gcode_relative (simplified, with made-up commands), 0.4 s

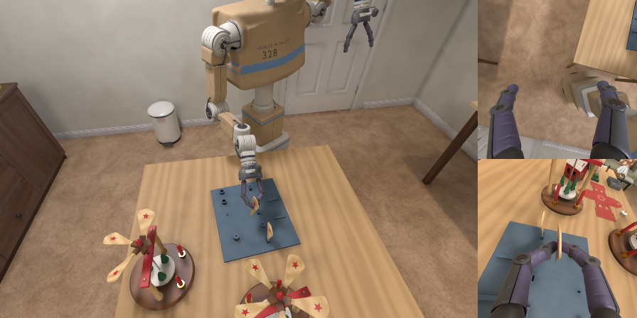R 484 -465 139, 71 -40 -58, -34 -91 22, 0, tips 0 -6 145, 0 8 146. L 290 302 459, 33 -11 -94, -23 -97 3, 126, tips 0 75 146, 0 -74 147. Base. Camera 882 -809 920, -57 40 -71, 61 80 -3

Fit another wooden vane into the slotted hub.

T1 G91 G1 X-36.8 Y-48.3 Z33.5 A-12.1 B8.7 C5.3 S0.0
T2 G91 G1 X-0.2 Y-0.5 Z0.2
